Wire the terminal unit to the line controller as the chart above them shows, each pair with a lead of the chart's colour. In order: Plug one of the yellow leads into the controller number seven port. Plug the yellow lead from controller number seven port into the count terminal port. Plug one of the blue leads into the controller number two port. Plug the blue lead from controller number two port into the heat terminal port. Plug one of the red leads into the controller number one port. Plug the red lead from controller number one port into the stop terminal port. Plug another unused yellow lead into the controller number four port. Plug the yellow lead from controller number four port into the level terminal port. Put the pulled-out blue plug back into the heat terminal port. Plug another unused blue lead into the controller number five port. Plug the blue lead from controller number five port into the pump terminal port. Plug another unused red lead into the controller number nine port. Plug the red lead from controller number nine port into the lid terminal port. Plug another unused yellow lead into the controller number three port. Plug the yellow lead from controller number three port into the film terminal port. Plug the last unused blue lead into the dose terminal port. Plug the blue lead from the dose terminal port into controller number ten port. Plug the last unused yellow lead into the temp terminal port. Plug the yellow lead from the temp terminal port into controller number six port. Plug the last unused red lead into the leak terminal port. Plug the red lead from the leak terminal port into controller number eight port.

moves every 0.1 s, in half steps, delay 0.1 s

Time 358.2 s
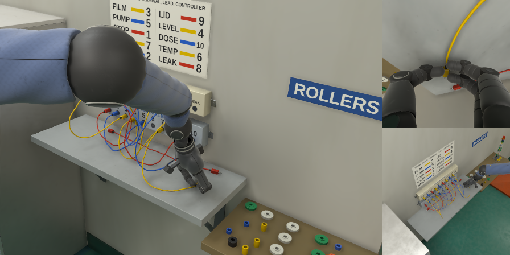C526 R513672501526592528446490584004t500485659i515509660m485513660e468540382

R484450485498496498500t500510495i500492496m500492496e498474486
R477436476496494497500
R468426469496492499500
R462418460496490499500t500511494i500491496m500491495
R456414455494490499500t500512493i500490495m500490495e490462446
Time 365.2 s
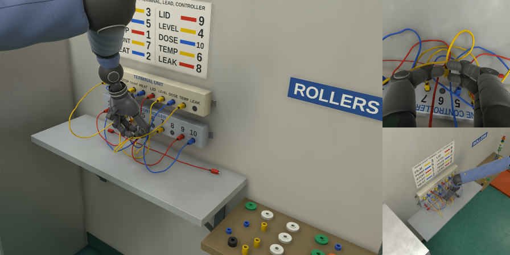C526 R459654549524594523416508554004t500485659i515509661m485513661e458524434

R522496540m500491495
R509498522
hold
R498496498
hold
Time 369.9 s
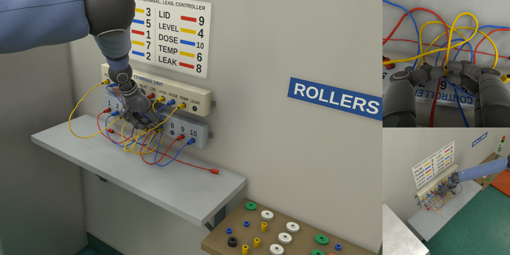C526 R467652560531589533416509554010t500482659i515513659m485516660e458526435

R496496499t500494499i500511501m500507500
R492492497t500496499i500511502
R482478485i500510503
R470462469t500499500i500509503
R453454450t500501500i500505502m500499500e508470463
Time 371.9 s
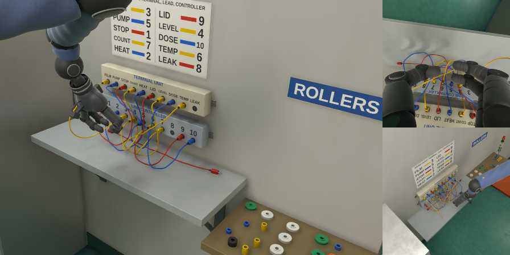C526 R439637522530589533416509554022t500477658i515522660m485521660e462512409

hold
R496498499
hold
hold
R506498487500504502500t500491500i500509500m500510500
R514500472497510504500t500485504i500517507m500518508
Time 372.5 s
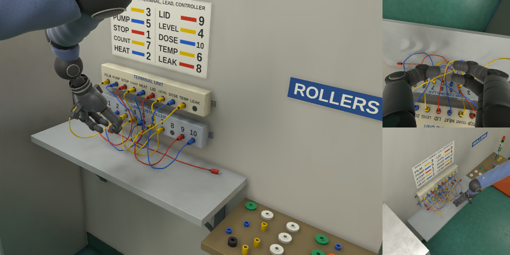C526 R440638519530590532417508556032t500472659i515526661m485526660e462513408

R523500457497516504500t500482513i500523518m500523518
R530500450497520506500t500474517i500521514m500521514e506502462
R533502444495522507500t500473513i500521508m500520508
R533502444495522507500t500472505i500522502m500527503
R533502444495522505500t500474501i500528502m500525502
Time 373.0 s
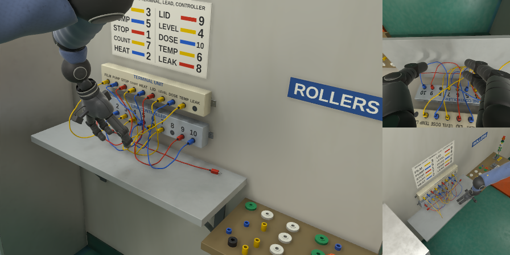C526 R449639505530593523429505570109t500432677i515563678m485565678e464513398

R533500444495522505500t500480500i500520501m500523500e505506456
R535502447495524505500i500515500e504504460
R537502447495524507500t500494499e502504462
R542506452495524507500
R547506459495526507500t500498500
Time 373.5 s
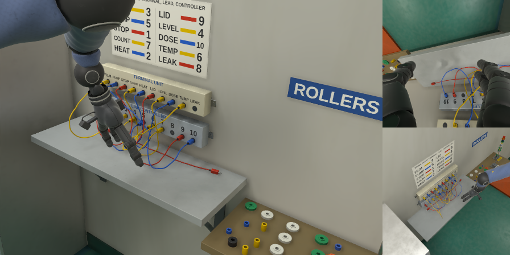C526 R458640492528595514444504583144t500416676i515582678m485582678e465514386

R552506467497526508500t500501500
R555508472497526508500t500501500
R558508477497526508500t500501500e502510484
R558506481499526508500
R557506483499526508500
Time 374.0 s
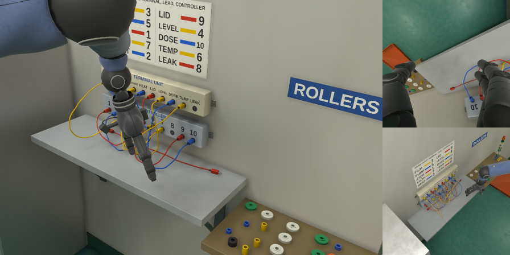C526 R474643485523597506466503594144t500416676i515583678m485582678e465517381

R560508481497526508500
R560508481497524508500
R558508481499524508500e502510498
R557510485499526506500e503512507
R558508493499526506500e503516517
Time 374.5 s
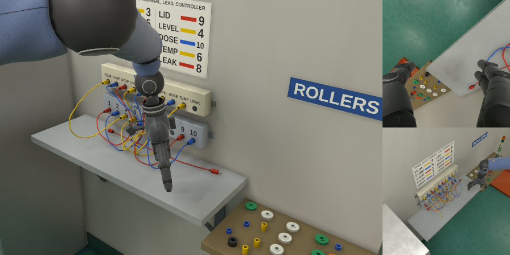C526 R491646479515599499489503599144t500416676i515583678m485582678e466520380

R554510502499526508500
R554510514501526508500
R550512530501524506500
R547512540501524506500
R544512545501524506500
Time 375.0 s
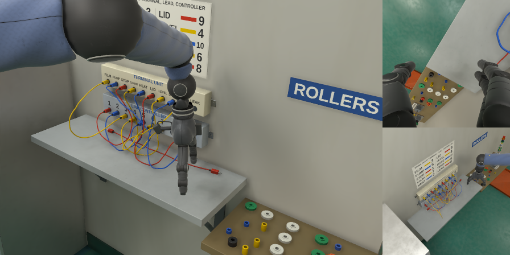C526 R505651485507600496512503599144t500416676i515583678m485582678e467526391

R543512547503524507500e498522568
R539514549503522505500
R537514550501522504500
R531522551501520504500
R524526552502518502500
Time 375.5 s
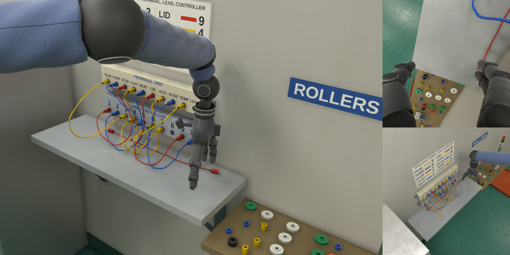C526 R516656498499600497533503594144t500416676i515583678m485582678e465532411

R513528545502514500500
R504526537500510498500
R500520528500506498500
R499516522500504498500
R498506512
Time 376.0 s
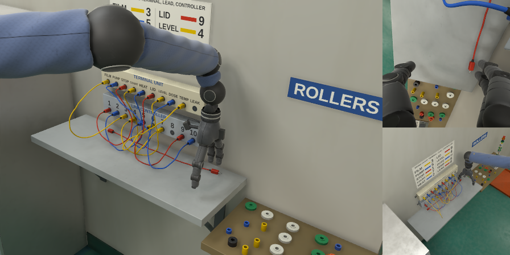C526 R519663508499600497541503591144t500416676i515583678m485582678e463540423

hold
R496496499502500500500
hold
R498498500
R502510502
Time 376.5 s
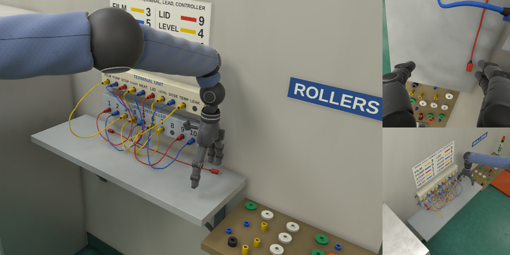C526 R519663509498600498542503591144t500416676i515583678m485582678e463540423

R506520503
R504526503
R500520500
R496512499
R495506495
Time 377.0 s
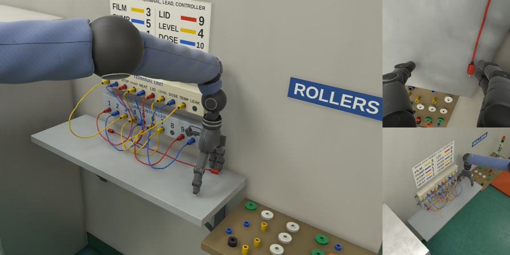C526 R520670509498600498542503591144t500416676i515583678m485582678e462544426

R494502485500492498500e500498498
R494498471500484500500e504490486
R495496457500478500500i500499500e509492469
R492496446500476500500
R492496446500478500500
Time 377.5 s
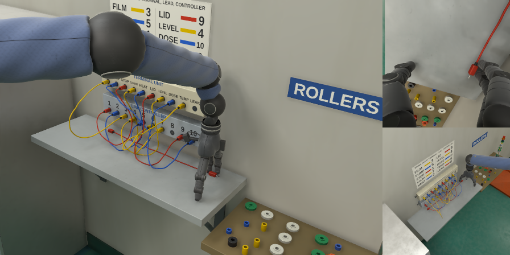C526 R519670500499600498527502596144t500416676i515583678m485583678e465540416

R492498450500480500500
R492496470
hold
R496496501498500500500
hold
